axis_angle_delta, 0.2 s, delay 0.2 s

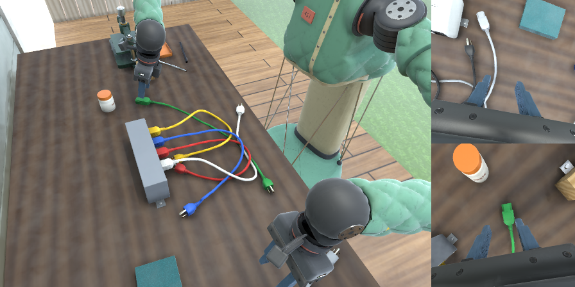R 787 -138 73, 19 -17 -97, -66 -75 0, 46. L 830 578 127, 33 -7 -94, -19 -98 0, 46. Camera 1037 682 712, -37 -56 -74, -84 54 1

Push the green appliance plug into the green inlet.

right position: -0.3 -1.4 -1.7; rotation: -0.03 0.04 -1.00 2.3
left position: 0.1 0.0 0.0
